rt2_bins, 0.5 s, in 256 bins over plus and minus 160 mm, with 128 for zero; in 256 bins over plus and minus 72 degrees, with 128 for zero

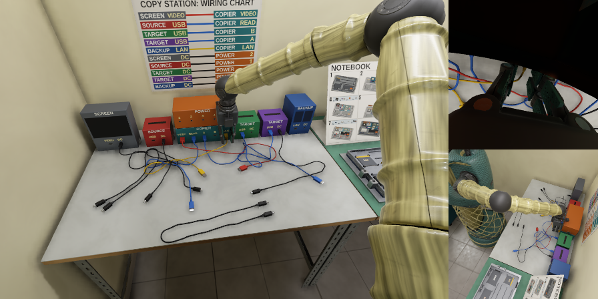R 839 -274 854, 10 -4 -99, -18 -98 2, 27. Base. Head -18 40. Camera 132 -27 1412, 73 -24 -64, -31 -95 0

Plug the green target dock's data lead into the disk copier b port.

0 98 121 170 128 128 116 137 128 128 128 128 128
